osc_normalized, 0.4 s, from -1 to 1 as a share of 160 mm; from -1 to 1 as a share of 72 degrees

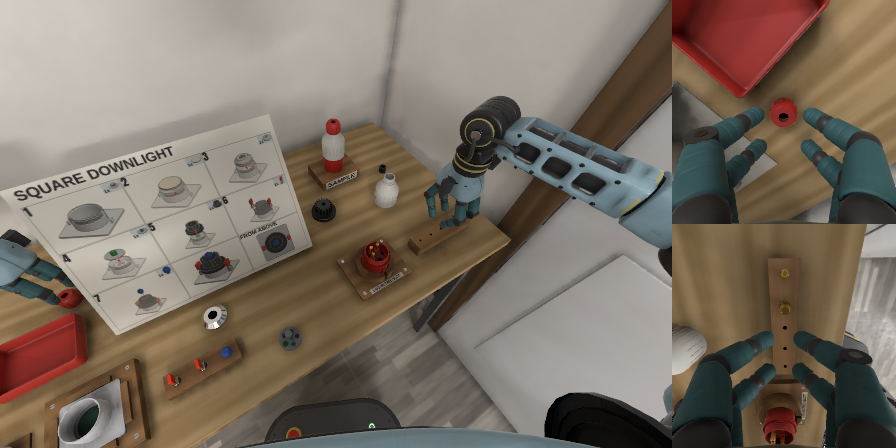R 486 -283 850, -1 0 -100, -91 -42 1, 17, tips 19 -17 131, 19 17 131, -19 16 131, -19 -16 131. L 406 517 824, 0 0 -100, 33 94 0, 35, tips 18 26 131, 19 -26 131, -19 -26 131, -19 26 131. Base. Head -6 53. Camera 127 -7 1323, 60 -6 -80, -10 -99 0

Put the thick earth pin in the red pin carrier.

[0.018, -0.047, -0.094, 0.000, 0.000, 0.000, 0.69, 0.000, 0.000, 0.000, 0.000, 0.000, 0.000, 0.000, 0.000, 0.000, 0.000, 0.000, 0.000, 0.000, -0.002, 0.002, 0.000, 0.000, 0.000, 0.37, 0.000, 0.000, 0.000, 0.000, 0.000, 0.000, 0.000, 0.000, 0.000, 0.000, 0.000, 0.000, 0.000, 0.000, 0.000, 0.000, 0.000]
